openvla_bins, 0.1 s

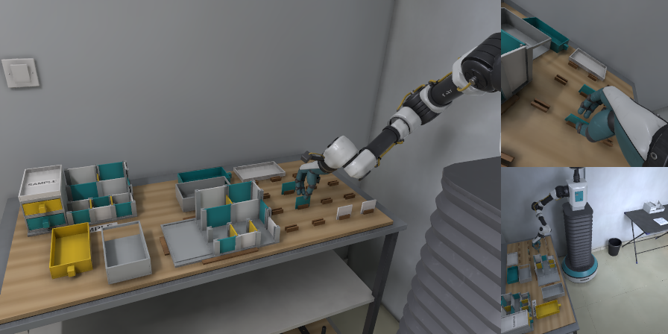R 176 87 1237, -16 91 39, -38 -42 82, 14, tips 15 32 124, 24 61 125, 6 62 125, -10 40 66, -22 39 60. Base. Camera 692, 3 -89 -44

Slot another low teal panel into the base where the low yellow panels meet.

127 131 129 128 128 128 17 128 128 128 128 128 128 128 127 128 128 128 128 128 128 128 128 128 128
